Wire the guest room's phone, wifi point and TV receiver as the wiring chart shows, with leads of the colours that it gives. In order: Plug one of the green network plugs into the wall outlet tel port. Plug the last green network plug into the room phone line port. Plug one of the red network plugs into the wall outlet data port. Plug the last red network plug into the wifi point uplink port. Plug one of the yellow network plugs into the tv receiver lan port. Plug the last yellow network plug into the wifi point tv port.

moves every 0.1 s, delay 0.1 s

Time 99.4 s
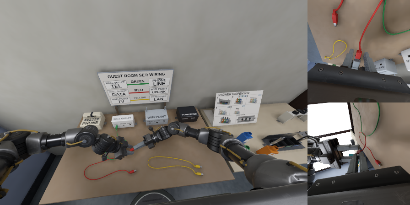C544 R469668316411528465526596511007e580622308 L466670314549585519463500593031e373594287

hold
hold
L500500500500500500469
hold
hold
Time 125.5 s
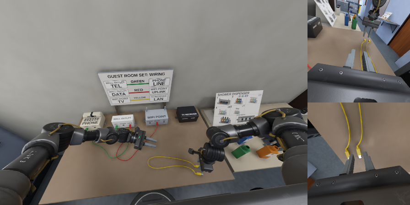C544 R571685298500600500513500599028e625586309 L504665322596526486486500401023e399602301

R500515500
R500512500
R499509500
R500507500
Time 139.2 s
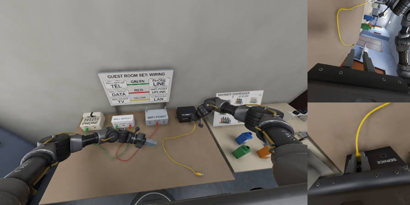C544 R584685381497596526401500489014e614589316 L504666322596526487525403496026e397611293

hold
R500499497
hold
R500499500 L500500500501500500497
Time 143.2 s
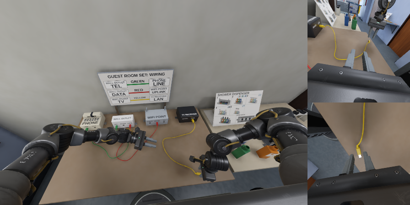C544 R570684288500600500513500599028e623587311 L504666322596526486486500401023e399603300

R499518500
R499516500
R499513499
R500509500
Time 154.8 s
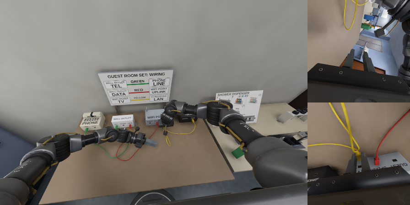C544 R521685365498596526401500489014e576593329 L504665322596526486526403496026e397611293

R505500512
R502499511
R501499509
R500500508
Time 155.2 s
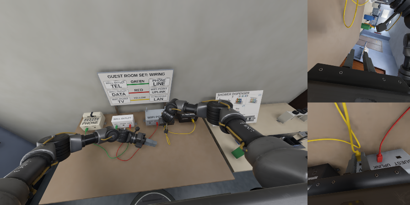C544 R522685370498596526401500489014e575592329 L504665322596526486526403496026e397611293

R499500507
R499500507
R499499508
R499499509
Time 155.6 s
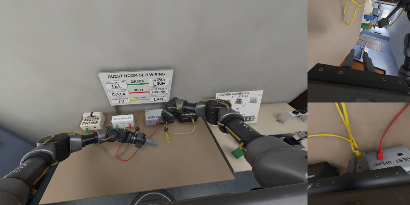C544 R522685373498597526401500489014e574592330 L504665322596526486526403496026e397611293

R499499511
R499499511
R499500511
R499500511
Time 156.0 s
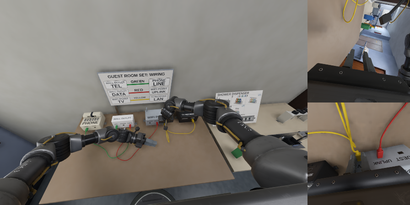C544 R522685376498597525401500489014e571592331 L504665322596526486526403496026e397611294

hold
hold
R500500503
R501499498502500501500
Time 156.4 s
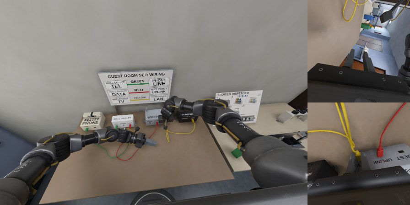C544 R522685376498597525401501489014e571592331 L504665322596526486526404496026e397611294

R501499497
hold
hold
R500499498500500500514
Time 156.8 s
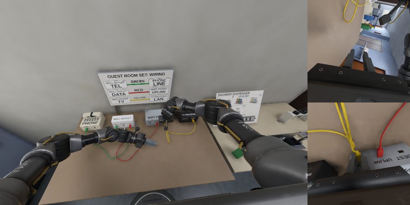C544 R522685374497596526401500489014e574592329 L504665321596526486526403496026e397611292

hold
hold
hold
R500499499 L499500499500499500534
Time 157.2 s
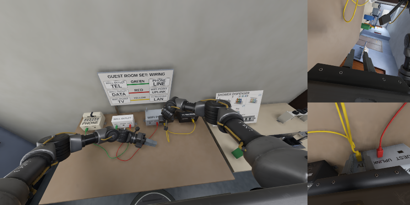C544 R522685374497596526401500489028e574592329 L504665322596526486526403496026e397611293

R500492496 L493498495500496501500
R501483492500500500532 L484495488500492502500
R501471485 L472491479500487502500
R502463477e516481505 L464488472500483501500
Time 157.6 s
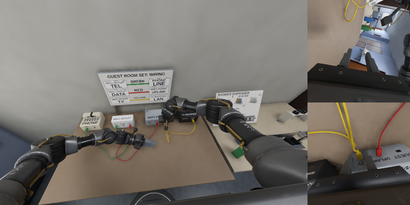C544 R522680372497596526401500489049e577589329 L500664318596528494528404498055e386611284

R502456470 L461487470501481500500
R503455466e515473506 L462487472501481499500
R503458467e509466508 L471490479500485498500
R504465472e503461509 L482493486500490497500
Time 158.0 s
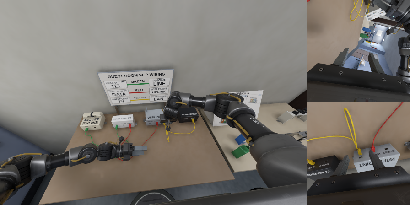C544 R524662360496596527401499489060e584578333 L485659307594529519528404505060e369611263

R504475480e500466507 L492497494
R503483487e500474505
R501492493e498489502 L500500501
Re498495501 L500500500
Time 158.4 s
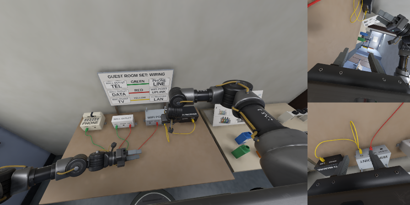C544 R525652352497596527401500489060e584568335 L481657304593526525526404507060e367610259

hold
hold
hold
hold
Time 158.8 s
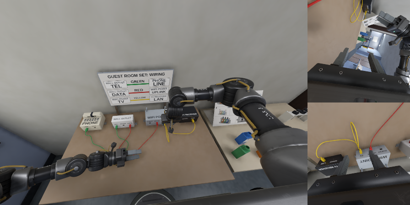C544 R525652352497596526401500489060e584567335 L481658304593526525525404507060e367610259

hold
hold
hold
hold
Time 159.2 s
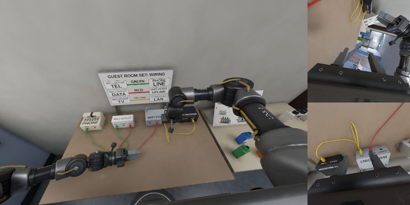C544 R525652352497596526401500489060e584567335 L481658304593526525525404507060e366610259

hold
hold
hold
hold
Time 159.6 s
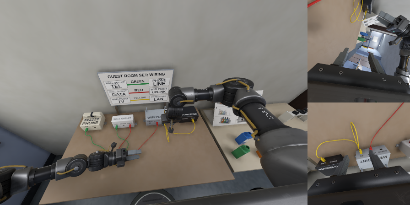C544 R525652352497596526401500489060e584567335 L481658304593526525525404507060e367610259

done
